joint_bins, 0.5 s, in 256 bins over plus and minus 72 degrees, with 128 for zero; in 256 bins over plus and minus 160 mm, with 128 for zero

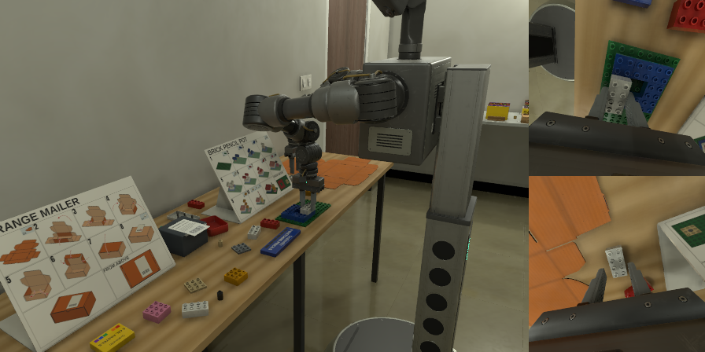R joints 88 29 -123 70 -58 9 -39, 598 -332 59, 0 -1 -100, 12 99 -1, 39. L joints 82 -3 -116 105 -67 -15 106, 367 12 45, 1 0 -100, 100 -3 1, 30. Torso joints 764. Base. Camera -220 1250 633, 50 -80 -32, -85 -52 -3

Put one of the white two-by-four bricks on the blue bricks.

120 125 127 119 133 129 125 90 128 128 128 128 128 128 128 0 128 128 128 128
